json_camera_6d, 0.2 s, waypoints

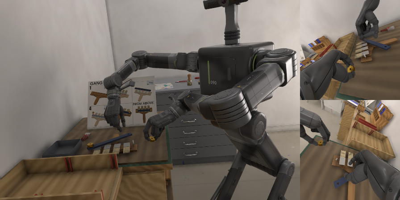R -131 126 1028, 30 90 31, -23 38 -90, 18, tips 15 24 124, 15 70 125, 7 43 74, -10 40 66, -21 39 59. L 8 161 948, -27 91 31, 89 12 43, 17, tips 15 -30 124, 23 -61 125, 7 -64 125, -10 -43 56, -22 -42 51. Base. Camera 473, -10 -96 -25
{"right": {"position": [-0.131, 0.126, 1.028], "rotation": [0.925, -0.202, -0.322, -0.229, 0.382, -0.895], "gripper": 0.018, "thumb": [0.015, 0.024, 0.124], "index": [0.015, 0.070, 0.125], "middle": [0.007, 0.043, 0.074], "ring": [-0.010, 0.040, 0.066], "little": [-0.021, 0.039, 0.059]}, "left": {"position": [0.008, 0.161, 0.948], "rotation": [-0.357, -0.394, 0.847, 0.893, 0.122, 0.433], "gripper": 0.017, "thumb": [0.015, -0.030, 0.124], "index": [0.023, -0.061, 0.125], "middle": [0.007, -0.064, 0.125], "ring": [-0.010, -0.043, 0.056], "little": [-0.022, -0.042, 0.051]}, "base": [0.000, 0.000, 0.000]}

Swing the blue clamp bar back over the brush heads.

{"right": {"position": [-0.126, 0.120, 1.047], "rotation": [0.933, -0.354, -0.060, 0.073, 0.352, -0.933], "gripper": 0.018, "thumb": [0.015, 0.024, 0.124], "index": [0.015, 0.070, 0.125], "middle": [0.006, 0.042, 0.072], "ring": [-0.010, 0.040, 0.066], "little": [-0.021, 0.039, 0.059]}, "left": {"position": [0.009, 0.161, 0.948], "rotation": [-0.357, -0.393, 0.847, 0.893, 0.122, 0.433], "gripper": 0.002, "thumb": [0.015, -0.047, 0.119], "index": [0.022, -0.055, 0.123], "middle": [0.006, -0.053, 0.122], "ring": [-0.011, -0.043, 0.056], "little": [-0.022, -0.042, 0.051]}, "base": [0.000, 0.000, 0.001]}
